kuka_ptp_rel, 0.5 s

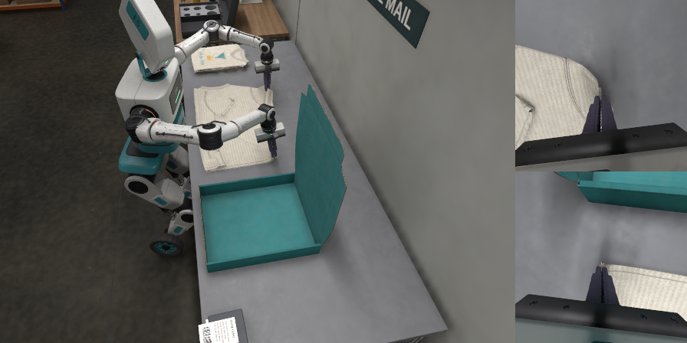R joints 100 19 -108 74 -83 71 -51, 585 -91 37, 16 4 -99, -95 -25 -17, 2. L joints 107 54 -113 76 100 -82 123, 538 409 61, 4 1 -100, 97 25 4, 4. Torso joints 276. Base. Camera 557 -1228 1181, -3 67 -75, 100 5 1

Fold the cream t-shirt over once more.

R: PTP_REL {A1 3.62, A2 6.28, A3 -1.21, A4 13.91, A5 -5.94, A6 -4.28, A7 8.94}
R: GRIP(0.0)
L: PTP_REL {A1 9.41, A2 5.79, A3 -1.29, A4 11.84, A5 0.50, A6 -5.51, A7 5.71}
L: GRIP(3.0)
